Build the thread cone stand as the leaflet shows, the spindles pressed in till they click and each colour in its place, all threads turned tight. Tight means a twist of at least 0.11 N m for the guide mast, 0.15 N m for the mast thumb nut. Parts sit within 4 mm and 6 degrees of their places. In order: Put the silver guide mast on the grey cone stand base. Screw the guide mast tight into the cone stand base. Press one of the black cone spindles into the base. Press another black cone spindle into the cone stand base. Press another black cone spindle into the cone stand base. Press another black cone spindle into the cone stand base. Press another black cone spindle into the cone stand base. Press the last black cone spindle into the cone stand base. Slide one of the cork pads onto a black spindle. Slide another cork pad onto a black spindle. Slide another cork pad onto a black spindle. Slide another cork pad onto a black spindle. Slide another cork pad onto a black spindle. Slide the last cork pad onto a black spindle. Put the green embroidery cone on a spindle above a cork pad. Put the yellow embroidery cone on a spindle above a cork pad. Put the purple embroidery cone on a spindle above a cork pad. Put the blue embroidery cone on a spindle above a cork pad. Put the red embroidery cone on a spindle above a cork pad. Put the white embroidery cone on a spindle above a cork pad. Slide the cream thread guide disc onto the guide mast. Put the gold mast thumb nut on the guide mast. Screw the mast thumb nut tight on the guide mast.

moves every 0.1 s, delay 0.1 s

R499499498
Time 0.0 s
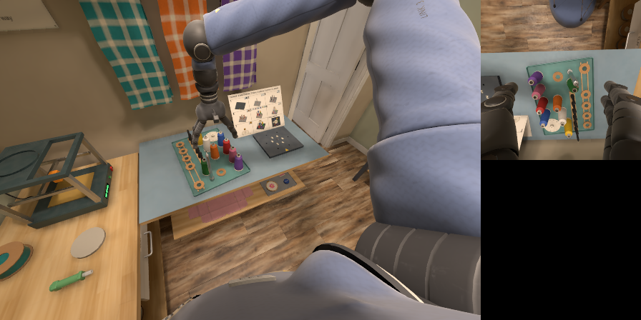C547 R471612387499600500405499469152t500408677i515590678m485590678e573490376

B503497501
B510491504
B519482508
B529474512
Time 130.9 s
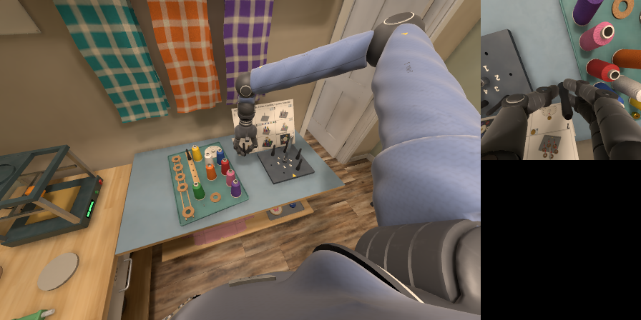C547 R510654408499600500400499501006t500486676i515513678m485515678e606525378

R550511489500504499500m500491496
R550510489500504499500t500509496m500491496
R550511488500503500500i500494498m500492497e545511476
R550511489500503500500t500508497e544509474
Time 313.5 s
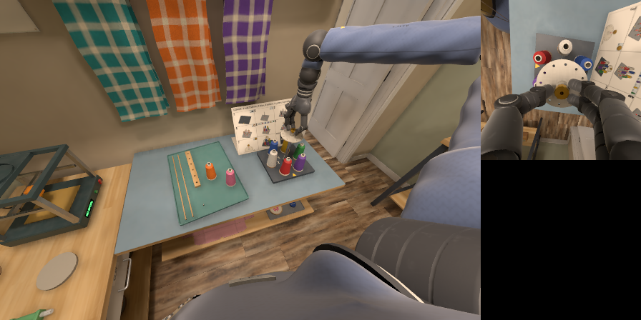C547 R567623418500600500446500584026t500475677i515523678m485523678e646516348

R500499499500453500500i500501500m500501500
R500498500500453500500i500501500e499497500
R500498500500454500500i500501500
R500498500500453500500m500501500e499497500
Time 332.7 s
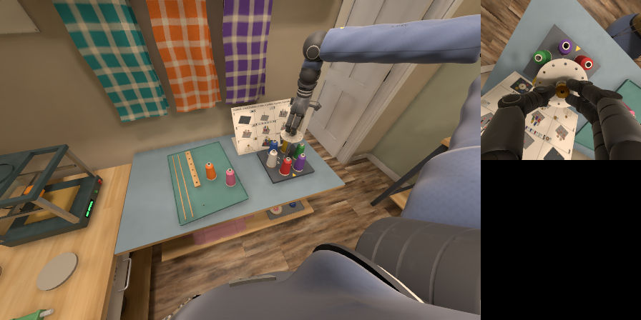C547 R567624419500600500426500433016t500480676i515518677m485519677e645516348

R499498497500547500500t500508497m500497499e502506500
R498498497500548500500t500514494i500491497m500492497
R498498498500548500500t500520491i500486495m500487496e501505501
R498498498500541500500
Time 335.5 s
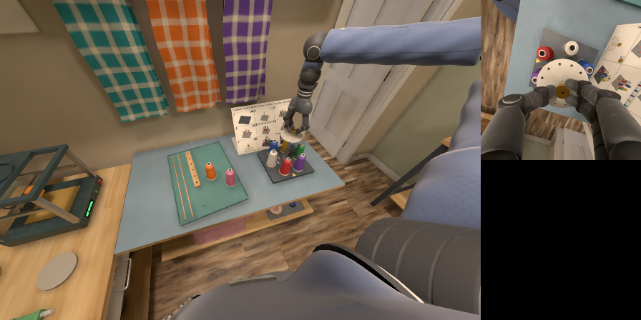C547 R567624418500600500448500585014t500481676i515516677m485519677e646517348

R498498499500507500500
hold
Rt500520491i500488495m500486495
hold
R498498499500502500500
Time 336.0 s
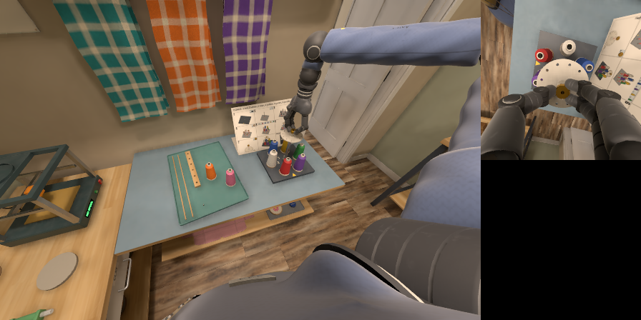C547 R567624418500600500452500588014t500481676i515516677m485519677e646517348

R498498499500506500500
R498498499500510500500
R498498499501512500500
R498498499501511500500e500500500
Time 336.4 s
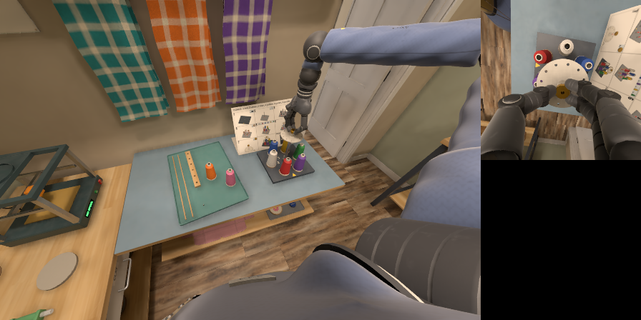C547 R567624418500600500463500593014t500481676i515516677m485519677e646518348

R498498499500507500500
hold
hold
R498498499500509500500
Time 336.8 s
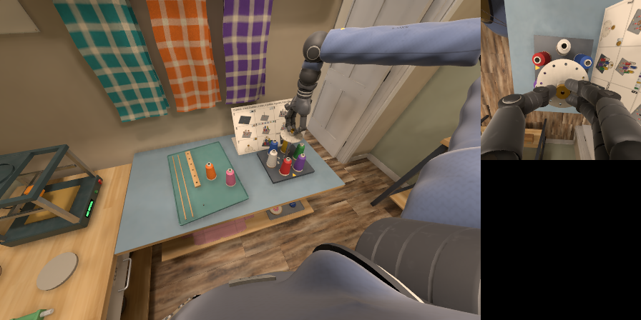C547 R567624418500600500469500595014t500481676i515516677m485519678e646517348

R498498499500515500500
R498498499500511500500
Ri500490496m500483493
hold
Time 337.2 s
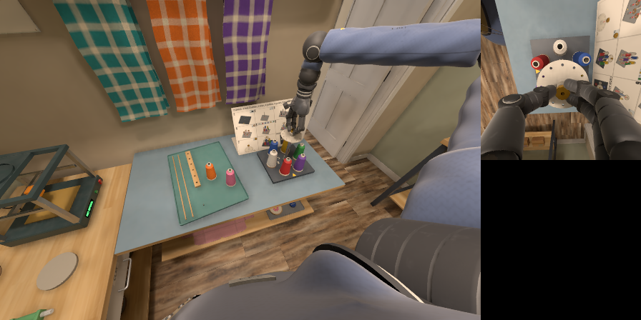C547 R566624418500600500483500598013t500481676i515514676m485521678e646518348

hold
Rt500510496i500496498m500491497
Rt500499500i500499500m500500501
Rt500498500i500501500m500501500
Rt500498500i500503500m500502500
R500499499t500497500i500504500m500503500
Ri500504500m500503500
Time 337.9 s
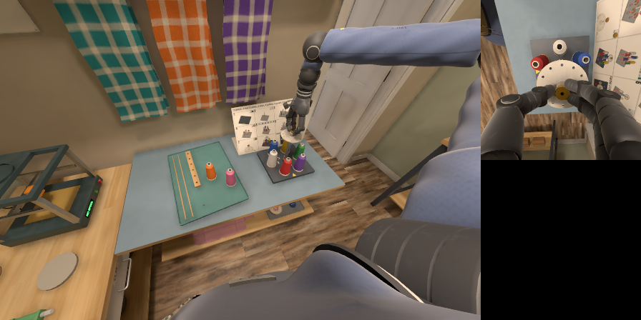C547 R566624418500600500483500599020t500478676i515517677m485523678e646518348

Rt500498500i500503500m500502500
Ri500502500m500499500
R499489498t500493500i500512500m500505500
R499472498t500493500i500513501e498482495
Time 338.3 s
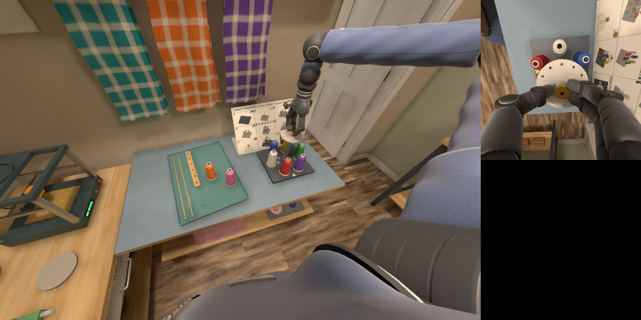C547 R566621418500600500483500599031t500472676i515525677m485527678e646518348

R493459495t500494500i500509501m500505500e494470494
R482455490i500503501e491474498
R469464484t500492500i500507500m500508500e485473502
R459481479t500492500i500507500m500508500e479472506
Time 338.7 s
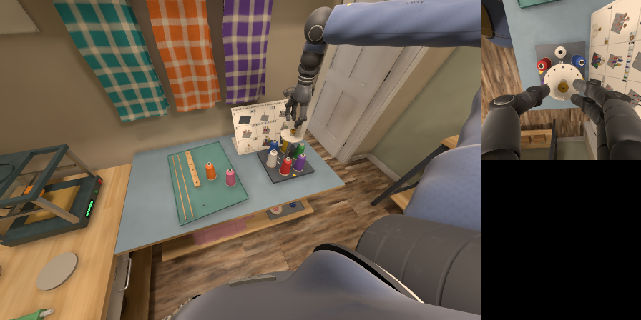C547 R559606415500600500483500598042t500467676i515532678m485532678e642505347

R454491477e478479510
R452495476500501500500e478487513
R457497477e480492513
R465498481e483495511
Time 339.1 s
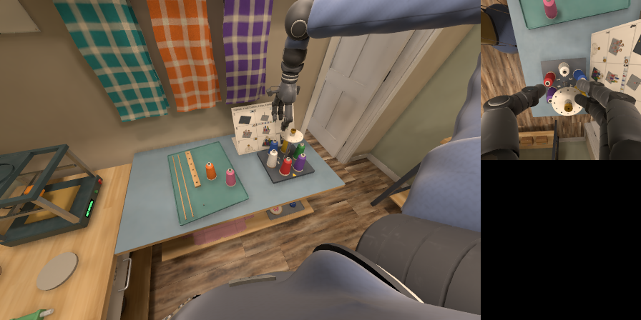C547 R538604404501600501483499599054t500461676i515537678m485538678e632496352

R478498487
R491499493
R498499497
hold
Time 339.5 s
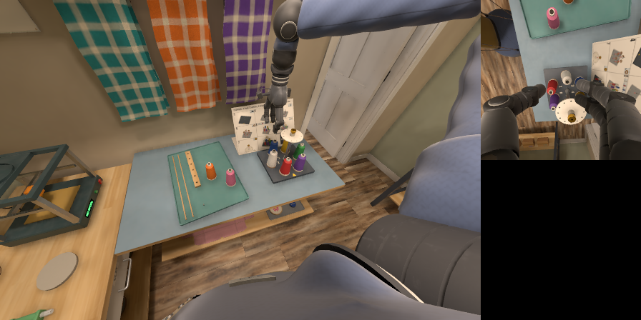C547 R535604402500600500484500599054t500461676i515538678m485538678e629495354

hold
hold
hold
hold
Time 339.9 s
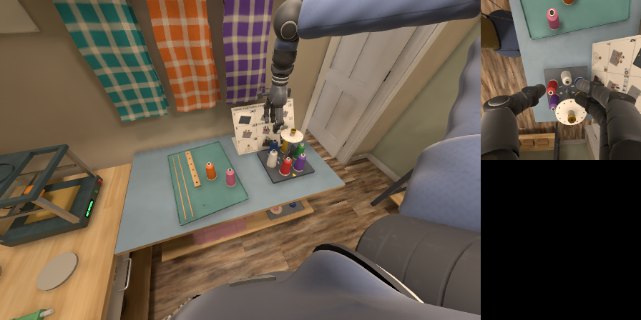C547 R534604402500600500484500599054t500461676i515538678m485538678e629495353

hold
hold
hold
hold
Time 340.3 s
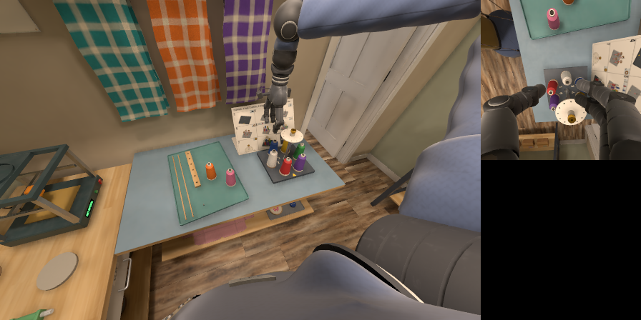C547 R534604402500600500484500599054t500461676i515538678m485538678e629495353

hold
hold
hold
hold
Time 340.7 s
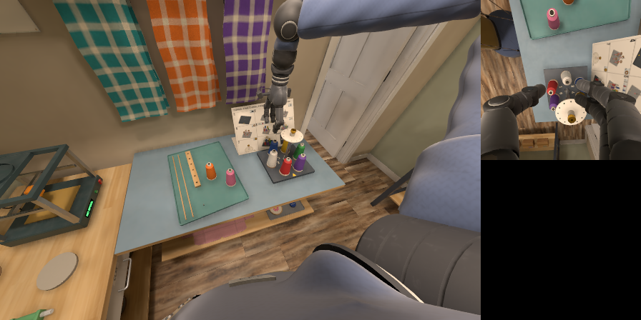C547 R534604402500600500484500599054t500461676i515538678m485538678e629495353

done
